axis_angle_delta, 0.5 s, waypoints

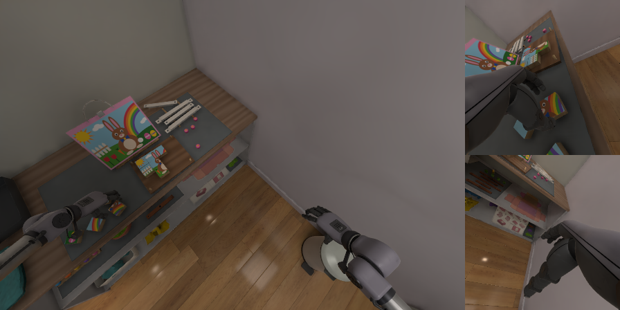R 260 -329 95, 0 0 -100, 86 52 0, 96, tips 15 -12 123, 26 105 124, 5 106 125, -16 106 122, -40 102 103. L 333 532 58, 0 0 -100, -89 46 0, 61, tips 14 -9 124, 24 -84 125, 5 -85 126, -11 -40 66, -27 -38 59. Base. Head 1 64. Camera 222 1 832, 43 1 -90, 2 -100 0

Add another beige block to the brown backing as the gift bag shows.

right position: 0.0 -0.1 0.0; thumb: 0.0 0.0 0.0; ring: 0.0 0.0 0.0; little: 0.0 0.0 0.0
left position: -0.1 -0.1 -3.0; rotation: 0.57 0.02 -0.82 0.6; thumb: 0.0 0.0 0.0; index: 0.0 0.0 0.0; middle: 0.0 0.0 0.0; ring: 0.0 -0.1 -0.1; little: 0.0 0.0 0.0
